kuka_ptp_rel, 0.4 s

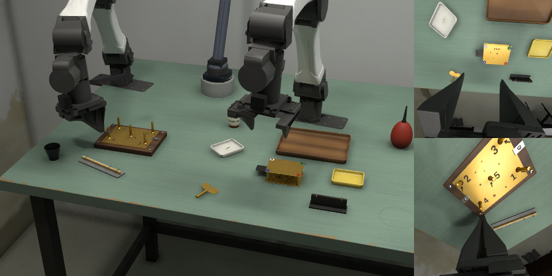R joints 19 32 80 65 87 42, 415 -133 53, 4 8 -100, 38 92 9, 0. L joints 0 24 73 82 88 -1, 398 297 133, 2 -3 -100, 2 100 -3, 75. Camera 1464 643 742, -79 -37 -49, -41 91 -1

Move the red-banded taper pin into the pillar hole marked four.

R: PTP_REL {A1 0.24, A2 -0.61, A3 0.94, A4 -0.49, A5 -0.02, A6 0.13}
R: GRIP(0.0)
